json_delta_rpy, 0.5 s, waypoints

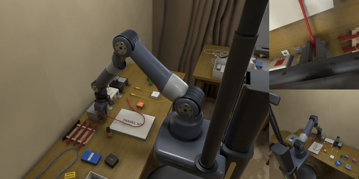R 549 -30 59, 0 0 -100, 0 100 0, 11. Base. Camera -10 667 894, 35 -72 -60, -91 -41 -4

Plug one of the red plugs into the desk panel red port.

{"arm": {"position": {"x": 7.1, "y": 3.1, "z": -18.5}, "rotation": {"roll": 0.1, "pitch": -0.2, "yaw": 0.0}, "grip": 0.00}}
